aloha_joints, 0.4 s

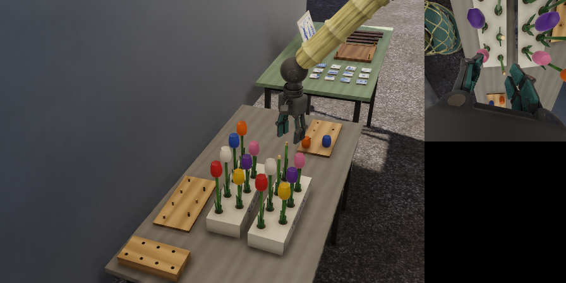R joints 152 3 3 111 -6 -42 121, 690 -213 284, 0 1 -100, 91 -42 -1, 56. Torso joints 618. Base. Camera 460 1028 1043, 33 -78 -53, -93 -36 -5
[2.657, 0.060, 0.060, 1.932, -0.110, -0.733, 2.116, 0.50, 0.618, 0.000, 0.000, 0.000]

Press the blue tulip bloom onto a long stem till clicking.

[2.654, 0.153, -0.062, 1.979, -0.169, -0.675, 2.014, 0.50, 0.618, 0.000, 0.000, 0.000]
